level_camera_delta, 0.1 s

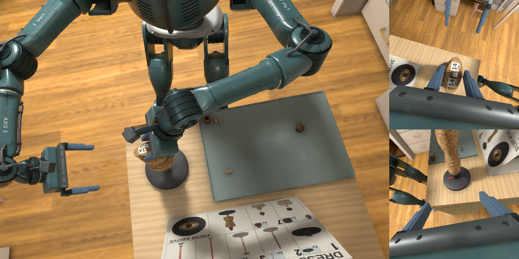R -355 715 147, 68 71 18, 25 0 -97, 110. L -173 634 179, -53 84 -12, -22 0 98, 44. Base. Camera 900, -8 94 33, 100 9 0

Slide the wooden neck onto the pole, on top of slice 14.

R500500500 L503496501500500500506 B500500500
